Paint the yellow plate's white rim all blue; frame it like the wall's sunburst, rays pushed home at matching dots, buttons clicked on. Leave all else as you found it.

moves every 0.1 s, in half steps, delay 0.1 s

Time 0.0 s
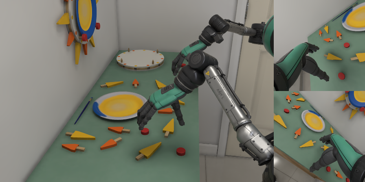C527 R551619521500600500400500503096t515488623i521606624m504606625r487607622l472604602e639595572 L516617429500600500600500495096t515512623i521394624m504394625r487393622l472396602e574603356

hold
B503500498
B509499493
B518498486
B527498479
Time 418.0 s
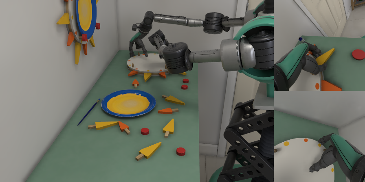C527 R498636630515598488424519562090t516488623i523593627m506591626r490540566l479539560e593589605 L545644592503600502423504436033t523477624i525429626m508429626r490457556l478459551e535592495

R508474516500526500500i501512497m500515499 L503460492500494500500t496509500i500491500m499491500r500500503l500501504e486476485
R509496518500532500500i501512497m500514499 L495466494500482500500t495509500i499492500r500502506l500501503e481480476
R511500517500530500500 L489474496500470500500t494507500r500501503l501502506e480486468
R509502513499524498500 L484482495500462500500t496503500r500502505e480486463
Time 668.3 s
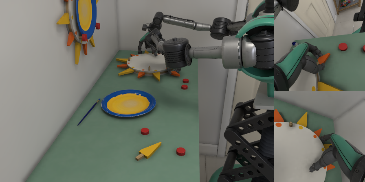C527 R511641641515598487425520564096t516488623i524606624m506606625r490540566l478539560e604598611 L542644584501600498412500453024t516473624i524433625m506434625r490457556l478458551e534587495

R502500499 L497500504t502457478i497521493m499523489
R505500493 L495500507t502457477i497521492m499523488r500500499l501500500
R508500489 L490500512t502457478i497522492m500524488r500500499l500500499
R509500491 L487500515
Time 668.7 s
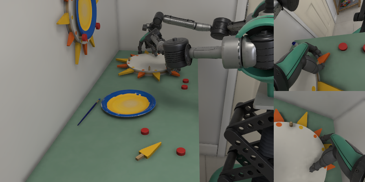C527 R512641641515598487425520564096t516488623i524606624m506606625r490540566l478539560e605599611 L542644584501600498412500453022t517471624i523433625m506434625r490457557l479458552e534587496

R505500493 L487500515m497525488
Ri500493503
Ri500490504
Ri501487505
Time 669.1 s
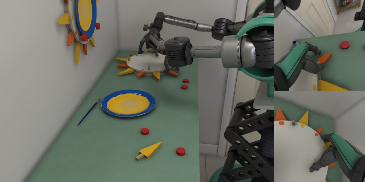C527 R513641640515598488426519564096t516488623i523614621m506607625r490540566l478539560e606600612 L541644586501600498412500453023t518472624i525434625m512434625r490457556l478458551e536587498

Ri501485506
Ri501484506 Lt501456477i497520493
Ri501482506
Ri501481506
Ri501480506
Ri501480506 Lm494526487
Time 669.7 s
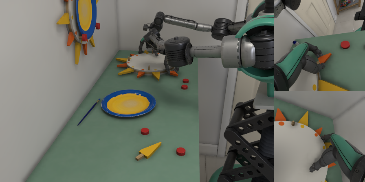C527 R513641640514598488426519565096t515488623i523612622m506606625r490540566l478539560e606599612 L541644586501600498412500453023t518471624i525434625m511434625r490457556l478458551e536587498

Ri501479506
Ri501478506
R502502490i502478506 Lt500457477m502523489
Li496524491m503513494
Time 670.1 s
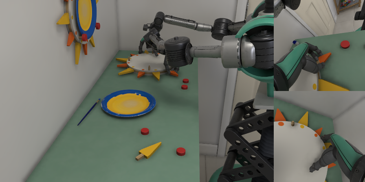C527 R513641640514598488426519565096t515488623i523610623m506606625r490540566l478539560e606599612 L540644586501600498412500453018t518469624i525432626m502441623r490457556l478458551e536587498

hold
Ri502482505
Ri501483504
Lt499459478m500515493
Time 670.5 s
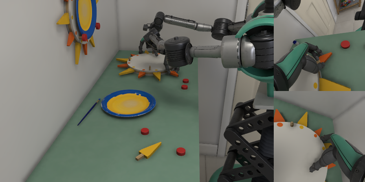C527 R513640640514598488426519565096t515488623i524607624m506606625r490540566l478539560e606599612 L541644586501600498412500453018t518469624i527432626m505440623r490457556l478458551e536587498

Ri501484504
hold
hold
hold
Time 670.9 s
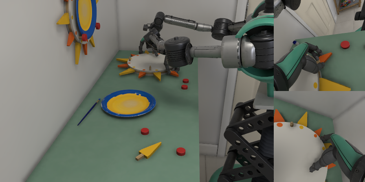C527 R513641640514598488426519565096t515488623i524607624m506606625r490540566l478539560e606599612 L541644586501600498412500453018t518469624i527432626m505440624r490457556l478458551e536587498

hold
Lt498459478i493525491
hold
L496500506t499458477i494527490m501516492
R502502490 L495500512
L494500514
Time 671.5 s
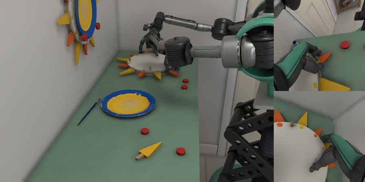C527 R513641640514598488426519565096t515488623i524607624m506606625r490540566l478539560e606599612 L541644586501600498412500453018t517469624i526431626m505440624r490457556l478458551e536587498

Lt499457476m498515492
L497500508
R502502490
hold
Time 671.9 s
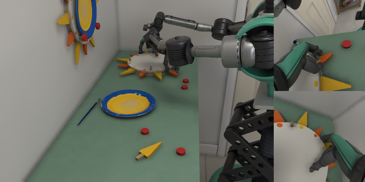C527 R513641640514598488426519565096t515488623i524608623m506606625r490540566l478539560e606600612 L540644587501600498412500453018t514469623i530432626m508439624r490457556l478458551e537587500

Lt504458477m498517492
hold
hold
Lt505458476i490527489m497517492
hold
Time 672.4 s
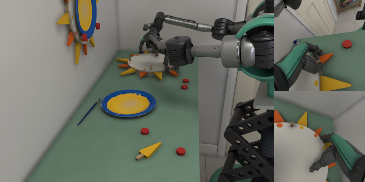C527 R513641640514598488426519565096t515488623i524609623m506606625r490540566l478539560e606600612 L540644587502600498412500453018t513469623i530432626m509439624r490457556l478458551e537587500

hold
Lt506458476i497530488
hold
hold
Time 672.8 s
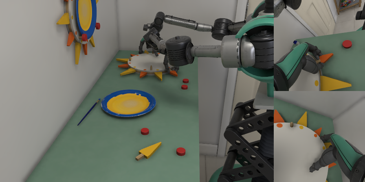C527 R513641640514598488426519565096t515488623i524609623m506606625r490540566l478539560e606600612 L540644588501600498412500453018t515469623i530432626m508439624r490457556l478458551e537587500

Li486525490
hold
Lt506457476i487527489
hold
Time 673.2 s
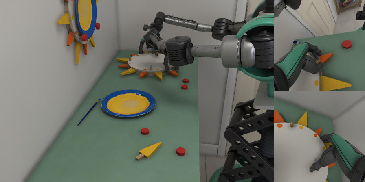C527 R513641640514598488426519565096t515488623i524609623m506606625r490540566l478539560e607600612 L540644588501600498412500453019t514468623i523431626m508439624r490457556l478458551e537587500

hold
hold
hold
Li490529487m497516492
hold
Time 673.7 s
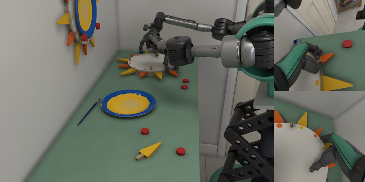C527 R513641640514598488426519565096t515488623i524607624m506606625r490540566l478539560e607600612 L540644588501600498412500452019t517469624i530432626m508439624r490457556l478458551e537587500

hold
hold
R495500503 L500498500t504459479i489528488m499515493
R491500513 L501500497t501480493i494512496m500507497
R492500511 Lt500501500i502500500m501500500
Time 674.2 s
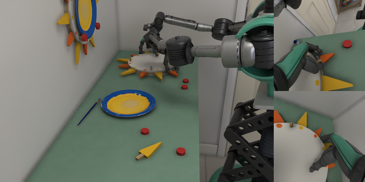C527 R513641640515598488426519565096t515488623i524604625m506606625r490540566l478539560e606599612 L540644587501600498412500452019t517469624i528432626m506439624r490457556l478458551e537587500

Li509501500m500499500
Lt500502500i505500500m500498500
Ri499496501 Lt500501500i502499500m499498500
Lt500503500i501497500m500496500
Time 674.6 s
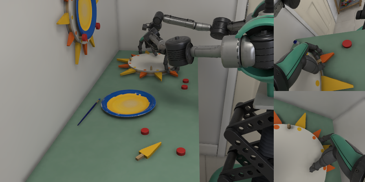C527 R511641642515598487426519564096t515488623i525596627m506606625r490540566l478539560e604598611 L540644587501600498412500452024t517472624i530430626m507437624r490457556l478458551e537587500

Ri499497500 Lt499510500i499492499m500490501r500501502l500502504
Ri499498500 Lt498509500i496494499r500502506l500501503
Ri499500500 Lt498506500i494498499r500501504l501502506
Lt499501500i495502500r500501503l501501504
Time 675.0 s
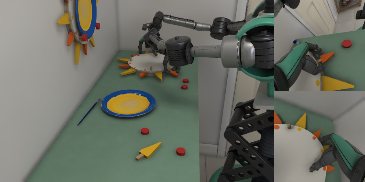C527 R511641642515598487426520564096t515488623i524595627m506606625r490540566l478539560e604598611 L540644587501600498412500453038t516479624i530424625m506429625r490458558l478460554e537587500

Ri500501500 Lr500500502l500500503
Ri500502499 Li498502500l500500502
Ri500503499 L501498497i499501500r500500502
Ri500508498 L505498491500508500500r500500502
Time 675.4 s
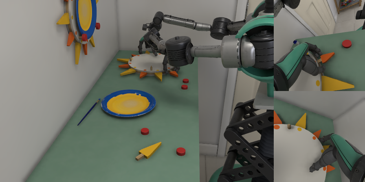C527 R512641642515598487425520564096t515488623i523596627m506606625r490540566l478539560e604598611 L540644587501600498412500453040t515481624i524426625m507427625r490459562l478460558e537587500

Ri501508498 L506500486502516499500r500500502l501500501
L509500482503522496500r500500502
L510500480503522496500
Ri500501500 L510500480501522497500l500500501
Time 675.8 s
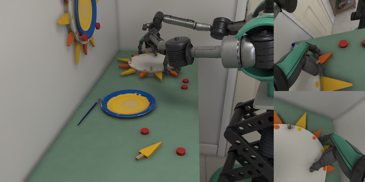C527 R512641642515598487425520564096t515488623i524605625m506606625r490540566l478539560e604598611 L541644585502600499408501461039t515481624i524426625m506427625r490459565l479461559e536588499

L510502480501522497500r500501501
L509502482501520497500
L508500485501516497500
L505498491502508499500
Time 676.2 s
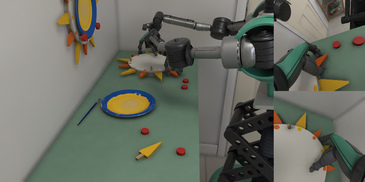C527 R512641642515598487425520564096t516488623i524606624m506606625r490540566l478539560e604598611 L543645581503600500403503475039t515481624i524426625m506427625r490460566l479461560e536589499

hold
L500500500
hold
hold
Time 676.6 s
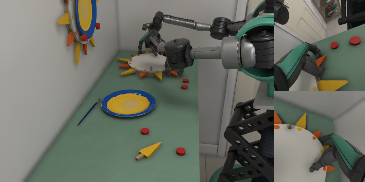C527 R512641642515598487425520564096t516488623i524606624m506606625r490540566l478539560e604598611 L544644580504600501402504478039t515481624i524426625m506427625r490460566l479461560e536589498

R504500498 L500498500500496500500
R507500496 L501498502500492500500t500498500i500502500m500503500
R509500496500498500500 Lt500496500i500504500m500505500
R508500494 L503500501500496500500i500504500
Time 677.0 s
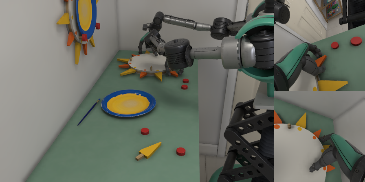C527 R512641642515598487426520564096t516488623i524606624m506606625r490540566l478539560e605599611 L544644580504600501403504476039t515480624i524426625m506427625r490460566l479461560e536589497

L503500501500490500500t499496500i500504500m500505500e493494490
L504500505500482500500t499497500i500504500m500505500e489496481
L507498505500476500500t500497500i500504500m500505500
L510500506500474500500t500496500i500504500m500505500
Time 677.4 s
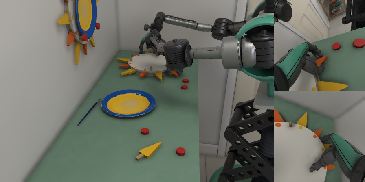C527 R513641641515598487425520563096t516488623i524606624m506606625r490540566l478539560e606599612 L544644581504600501405504469028t515476624i524432625m506433625r490460566l479461560e534589496

L508498507500476500500t500501500i500504500m500505500
R502498499 L507498505502482499500i500504500m500505500
L504498503502490499500i500504500m500500499
Li500504500
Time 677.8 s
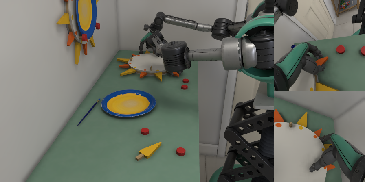C527 R513641641515598487425520563096t516488623i524606624m506606625r490540566l478539560e606599612 L546644582504600502411504454024t515477624i524436625m507438626r490460566l479461560e532589492

Li500504500m500498500
Li500504500
Li500504500
L502500499i500505500
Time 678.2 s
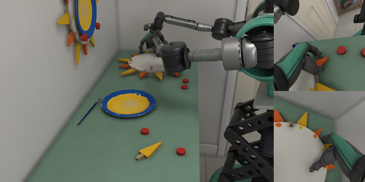C527 R513641641515598487425520563096t516488623i524606624m506606625r490540566l478539560e607600612 L546644582504600502412504453023t515477624i524441625m507437625r490460566l479461560e532590491

Li500505500
Lt501489498i499503498m499505498r500500499l500500499
Lt501481496i498506497m499509497r500500497l501500497
R503498496 L499500503t502477494i498507496m499510496
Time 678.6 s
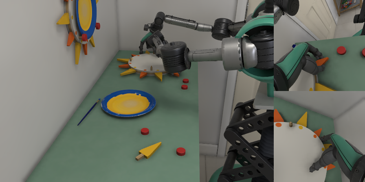C527 R513641641515598487425520563096t516488623i524606624m506606625r490540566l478539560e607600612 L546644582504600502412504453020t515476624i524444625m506439625r490460566l478461559e532590491

R509498491 L497498508t502477493i498510496m500510496r500500497
R510500488 L495498512t502474491i497513494m500512494r500500497l501500497
R508500489 L494498514t502470489i496515493m499514493
Ri500494502 L494498514t501467487i496518492m499516492r500500497
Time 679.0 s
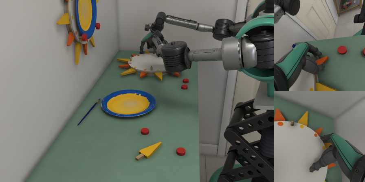C527 R514641640515598488425519563096t516488623i523611622m506606625r490540566l478539560e608600613 L546645583504600502412505453017t518473624i524442625m507439625r490460562l479461556e532590492

R504500494i501491503 L494500510501498502500t500464484i496521490m498518491r500500497l500500498
Ri501489504 Lt500461482i496524489m499519490l500500498
Ri501487505 Lt499461481i494522489r500499498l500500498
Ri501485506 Li493521490r500499498l500499498
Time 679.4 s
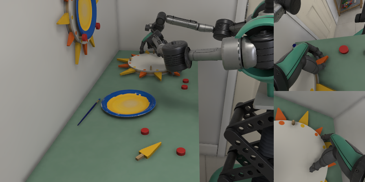C527 R515641639515598488425519564096t515488623i523614621m506607625r490540566l478539560e609601613 L546645584504600502412504453016t520473624i526443625m508440624r490461559l479461553e533590494

Ri501484506 L497498504t499459480
R503502492i501482506 L495498507t499458479i493522489r500499499
R504502489i502481506 L490498512t498460480i496523488l500499499
R505502488i502480507 L487498515t497464482i497524488m495518490r499498499
